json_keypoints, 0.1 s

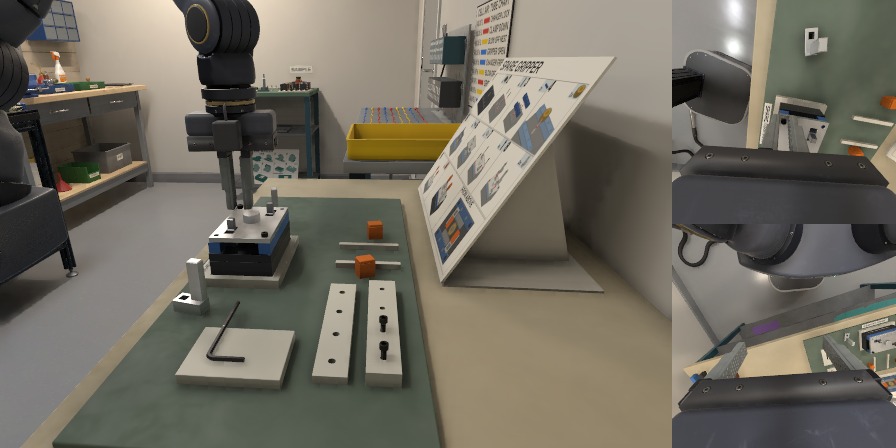R 274 -120 320, 0 0 -100, 0 100 0, 110. L 383 301 83, 0 0 -100, 95 32 0, 12. Base. Camera 693 -208 266, -29 89 -36, 95 31 -1
{"right": {"points": [273.8, -120.3, 440.2, 273.6, -185.4, 320.3, 273.6, -55.4, 320.1]}, "left": {"points": [382.5, 300.9, 202.7, 398.1, 305.7, 82.7, 367.5, 295.3, 82.7]}, "base": [0.0, 0.0, 0.000]}

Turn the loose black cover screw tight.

{"right": {"points": [273.5, -120.5, 440.2, 273.4, -185.6, 320.3, 273.4, -55.6, 320.1]}, "left": {"points": [383.2, 300.4, 203.0, 393.2, 312.5, 82.9, 371.8, 288.3, 83.0]}, "base": [-0.2, 0.2, 0.000]}
